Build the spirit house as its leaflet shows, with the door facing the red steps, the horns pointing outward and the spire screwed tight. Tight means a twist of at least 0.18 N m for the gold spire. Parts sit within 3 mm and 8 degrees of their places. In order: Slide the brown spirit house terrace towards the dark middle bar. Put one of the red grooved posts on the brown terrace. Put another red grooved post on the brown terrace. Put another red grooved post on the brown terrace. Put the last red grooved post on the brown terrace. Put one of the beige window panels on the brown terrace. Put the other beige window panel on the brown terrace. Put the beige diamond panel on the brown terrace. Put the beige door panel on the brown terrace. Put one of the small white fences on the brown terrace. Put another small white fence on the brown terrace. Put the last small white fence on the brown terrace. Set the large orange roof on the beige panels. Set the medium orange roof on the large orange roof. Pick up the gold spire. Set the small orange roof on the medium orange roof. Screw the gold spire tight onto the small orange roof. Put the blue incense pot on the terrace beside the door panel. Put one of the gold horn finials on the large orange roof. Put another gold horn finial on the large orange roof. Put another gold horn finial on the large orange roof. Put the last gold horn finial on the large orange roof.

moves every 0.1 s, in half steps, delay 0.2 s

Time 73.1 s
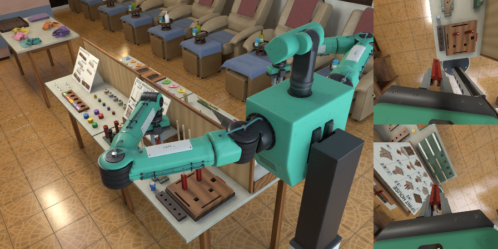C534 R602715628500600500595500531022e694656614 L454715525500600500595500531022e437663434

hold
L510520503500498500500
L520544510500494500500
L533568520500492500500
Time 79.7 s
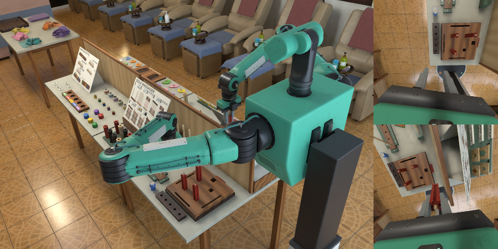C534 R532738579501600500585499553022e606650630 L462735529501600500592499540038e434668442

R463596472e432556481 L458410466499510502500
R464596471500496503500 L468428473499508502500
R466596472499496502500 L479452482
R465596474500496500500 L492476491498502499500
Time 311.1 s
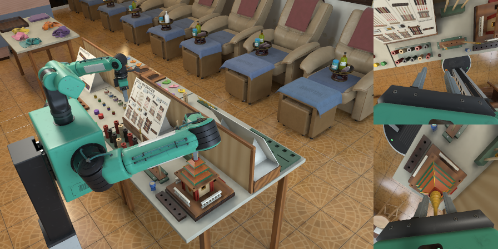C534 R492769567500600500489500599037e502674482 L401725646500600500528500404046e313691669

R497498498500398500500
R497498498501398498500
R497500498500396500500
R499500497500396500500
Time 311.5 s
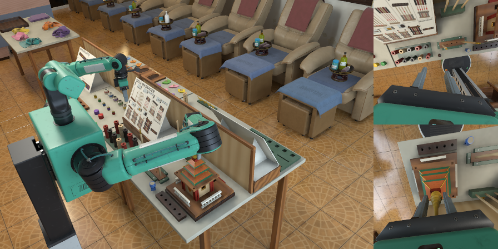C534 R492769567499600500423500564037e503676482 L401725646500600500528500404046e313691669

R499498497500396500500e502510497
R498498496500398500500
R497498498500398500500
R497498498500396500500e502510501
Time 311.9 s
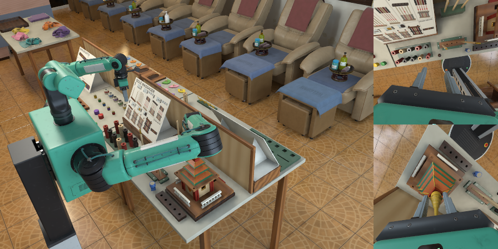C534 R492769567500600500401500484037e503679481 L401725646500600500528500404046e313692669

R498498496500396500500
R498498496502398501500
R499500494502398501500
R499500494500396500500e501506498
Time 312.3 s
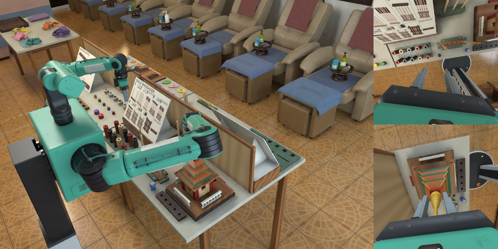C534 R492769567500600500440500420037e504681480 L401725646500600500528500404046e313692669

R499498494498396499500
R499496497500396500500
R501498496500398500500
R501500496500398500500e501506498
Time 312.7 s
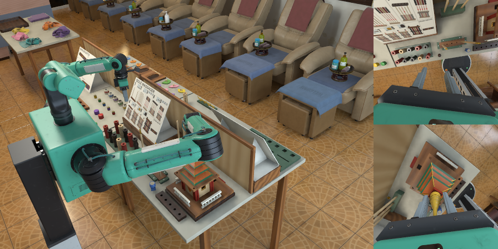C534 R492769567499600500512500401037e504683479 L401725646500600500528500404046e313692669

R499500494500396500500
R498498496500398500500
R499498497500416500500
R501500496500438500477
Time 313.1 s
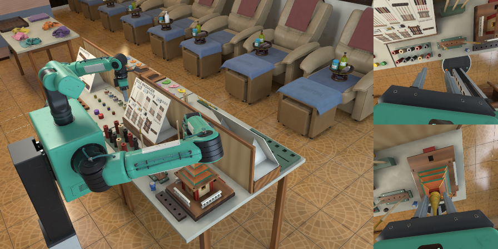C534 R492769566499600500571500429037e505684478 L401725646500600500528500404046e313692669

R501498496500466500500
R499498497
hold
hold
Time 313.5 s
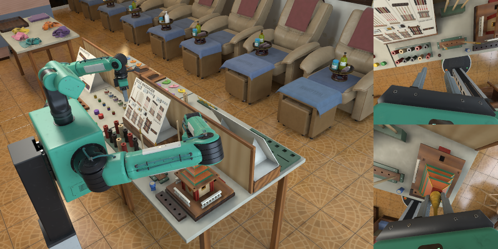C534 R492769566499600500592501461027e505685478 L401725646500600500528500404046e313692669

R499498497501516498500
R498498499501536498500e499496504
R498498499500562500500
R498498499500586500500e498492506
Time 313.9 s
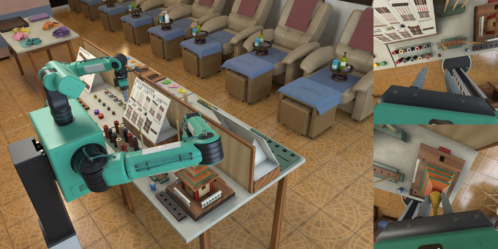C534 R492769566500600500589500454027e505685478 L401725646500600500528500404046e313691669

R499498497500600500500
R499498497500604500500
R499498497500604500500e498492506
R498498496500602500500
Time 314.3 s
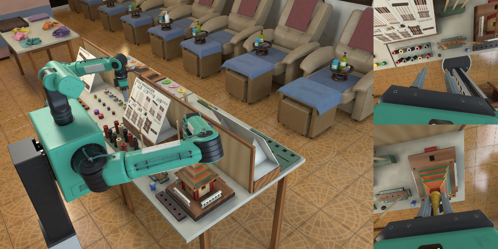C534 R492769567499600500544500410027e504684479 L401725646500600500528500404046e313692669

R498498499500602500500
R498498499500604500500
R499498497500604500500e498490506
R499498497500604500500
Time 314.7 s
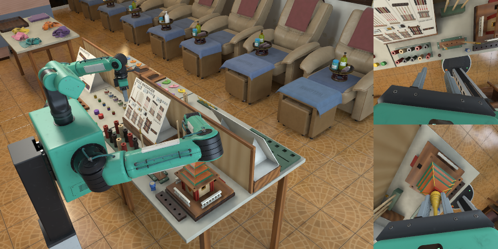C534 R492769567499600500470500405027e504682480 L401725646500600500528500404046e313692669

R499498497500604500500
R499498497500602500500
R499498497500602500500e497490508
R499498497500604500500
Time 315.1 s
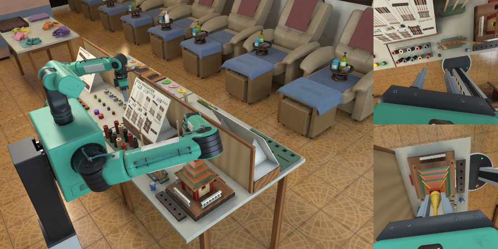C534 R492769567499600500408499461027e504680480 L401725646500600500528500404046e313691669

R499498497500604500500
R501498496500604500500e497490508
R501498496500602500500
R501498496500602500500
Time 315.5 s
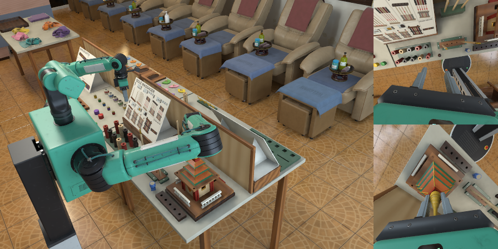C534 R492769567499600500404500526027e503678481 L401725646500600500528500404046e313691669

R501498496500604500500
R499498494500604500500e495486511
R499498494500602500500
R498498496500602500500
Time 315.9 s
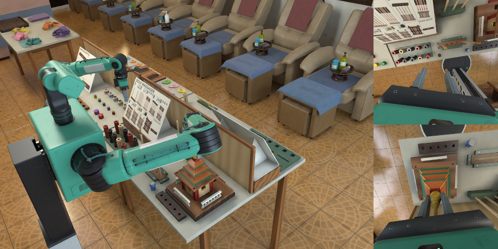C534 R492769567500600500448500586027e502675482 L401725646500600500528500404046e313692669

R498498496500604500500
R498498496500604500500e495486511
R498498496500604500500
R498498496500602500500
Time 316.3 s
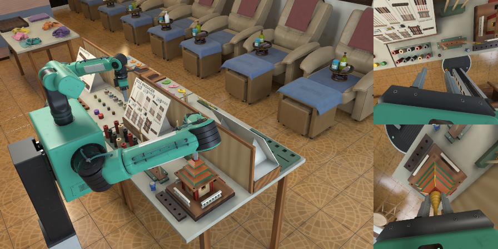C534 R492769567500600500522500598027e501672483 L401725646500600500528500404046e313692669

R498498496500584500500
R499498497500560500500
R501498496500534500500
hold
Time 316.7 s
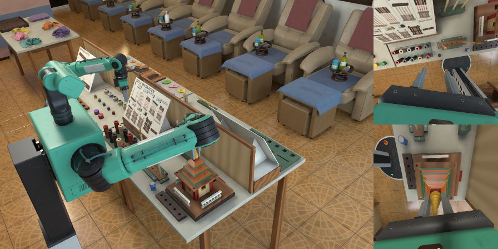C534 R492769566500600500577500563027e501669485 L401725646500600500528500404046e313692669

hold
hold
R499498497500500500511
hold
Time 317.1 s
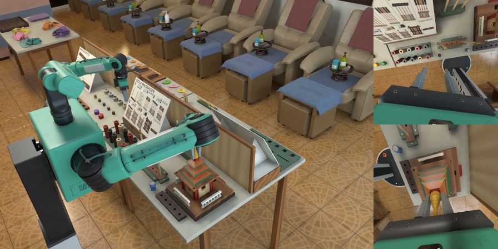C534 R492769566500600500583500556027e501669484 L401725646500600500528500404046e313692669

hold
R498498496500486500500e499500504
R499498497500464500500
R499498497500436500500
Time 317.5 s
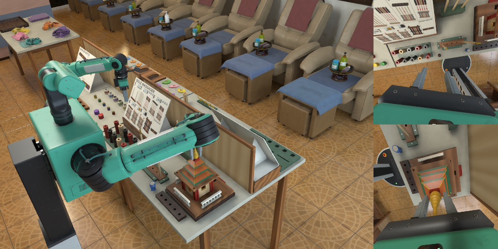C534 R492769566500600500583500556038e500669485 L401725646500600500528500404046e313691669

R499498497500414500500
R499500497502400501500
R499500497502398501500e505518496
R499498497501398498500
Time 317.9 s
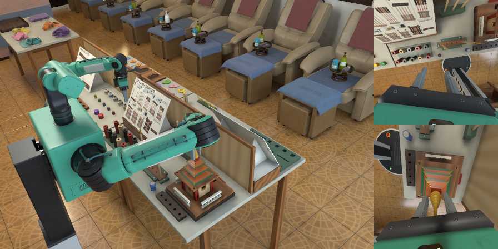C534 R492769566500600500544501590038e502672483 L401725646500600500528500404046e313691669

R498498499501396498500
R498498499500396500500
R499498497500398500500
R498500499500396500500e503512499
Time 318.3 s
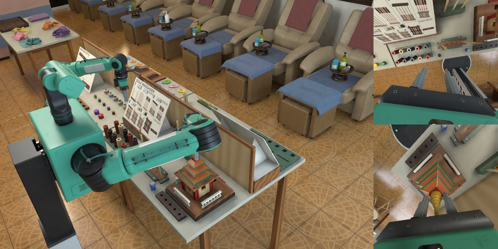C534 R492769567499600500470500595038e503675482 L401725646500600500528500404046e313691669

R498500499500396500500
R498498499500398500500
R498498496501398498500
R498498496503396499500e502512497
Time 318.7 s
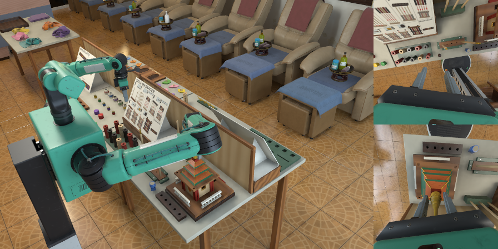C534 R492769567499600500408500540038e503678481 L401725646500600500528500404046e313691669

R498498496500396500500
R498498496500396500500
R497500498500398500500
R498500496500398500500e502510501
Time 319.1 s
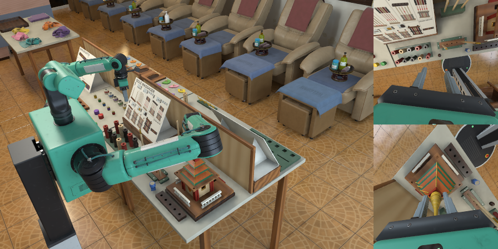C534 R492769567500600500403500474038e504680480 L401725646500600500528500404046e313692669

R499498497500398500500
R498498496500396500500
R499498494500396500500e501508498
R499498494500396500500
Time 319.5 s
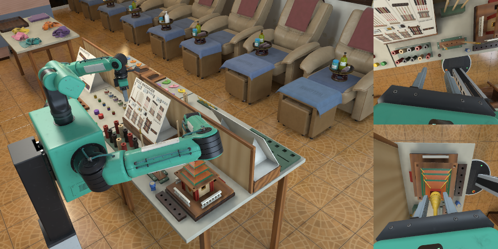C534 R492769567500600500448500415038e504682480 L401725646500600500528500404046e313691669

R501498496500398500500
R501500496500398500500
R499498497500396500500e501506503
R498498496500396500500
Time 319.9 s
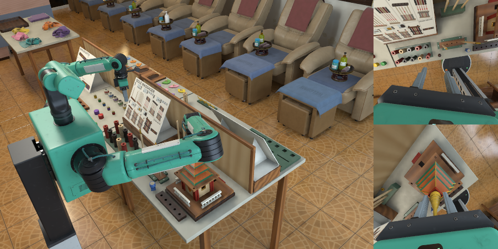C534 R492769567500600500521500402038e504684479 L401725646500600500528500404046e313692669

R499498494500398500500
R499500494500416500500
R501498496500440500477
R501498498500466500500e499498504
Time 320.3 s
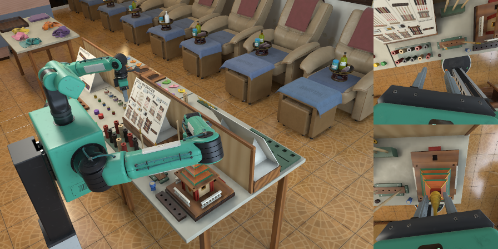C534 R492769566499600500582501443038e505685478 L401725646500600500528500404046e313692669

hold
hold
hold
R499498497501516498500
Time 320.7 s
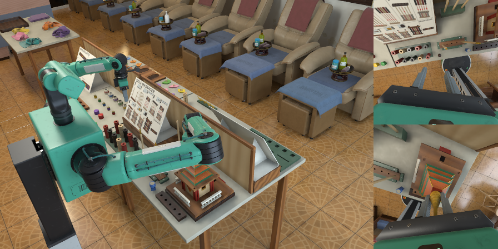C534 R492769566499600500592501461025e505685478 L401725646500600500528500404046e313692669

R499498497501536498500
R499498497500562500500
R497498498500588500500
R497498498500600500500e498492506
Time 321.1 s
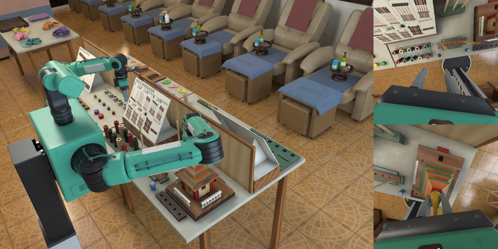C534 R492769566499600500584501445025e505685478 L401725646500600500528500404046e313692669

R499498497500602500500
R499498497500604500500
R499498497500604500500
R498498499500602500500e498492511
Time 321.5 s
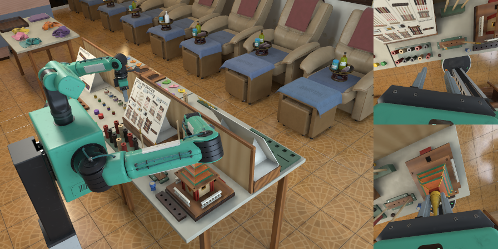C534 R492769567499600500526500403025e504683479 L401725646500600500528500404046e313692669

R498498499500602500500
R499498497500604500500
R501498496500604500500e498492506
R501498496500604500500
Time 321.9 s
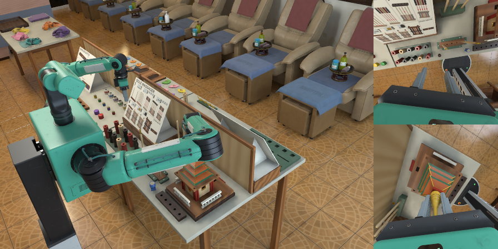C534 R492769567500600500452500412025e504682480 L401725646500600500528500404046e313692669

R499498497500604500500
R499498497500604500500e497492508
R499498497500602500500
R499498497500602500500
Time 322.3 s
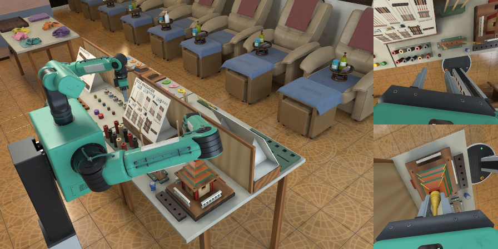C534 R492769567500600500402500479025e504680481 L401725646500600500528500404046e313692669

R499500497500604500500e498492506
R501500496500604500500
R501498496500604500500
R499498494500604500500e496488509
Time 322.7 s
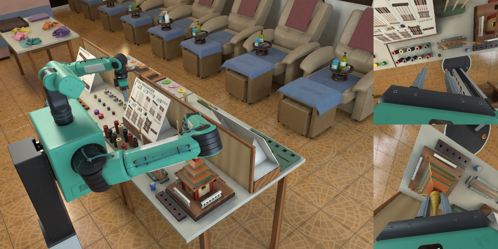C534 R492769567500600500410500544025e503678481 L401725646500600500528500404046e313691669

R499500494500604500500
R498500496500602500500
R498500496500602500500
R499500494502604501500e495486507
